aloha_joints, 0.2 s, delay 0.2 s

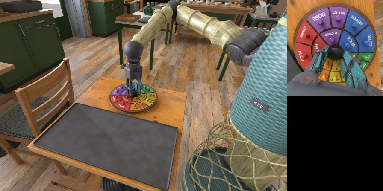R joints 145 78 25 127 -88 -76 -63, 532 -435 808, 0 0 -100, -96 -28 0, 46. Torso joints 528. Base. Camera 742 228 1299, -30 -74 -61, -93 36 3
[2.535, 1.360, 0.431, 2.224, -1.543, -1.318, -1.101, 0.41, 0.528, 0.000, 0.000, 0.000]

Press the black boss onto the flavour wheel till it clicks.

[2.521, 1.356, 0.424, 2.223, -1.555, -1.299, -1.097, 0.41, 0.528, 0.000, 0.000, 0.000]
